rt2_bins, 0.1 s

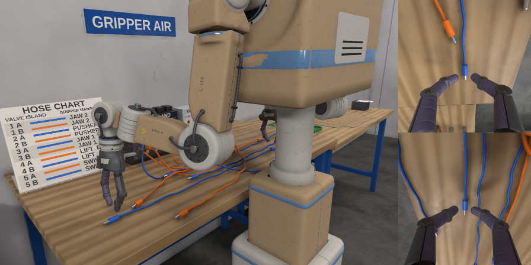R 279 -338 53, 0 -9 -100, 100 -2 0, 24, tips 0 -20 146, 0 20 147. L 277 420 54, -1 9 -100, -100 0 1, 23, tips 0 20 146, 0 -19 146. Base. Camera -352 692 416, 70 -66 -27, -69 -72 -3

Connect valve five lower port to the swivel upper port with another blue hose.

0 128 130 124 114 130 130 229 128 125 129 128 132 130 128 124 125 142 129 128 228 128 131 129 128 123 129 128 128 128
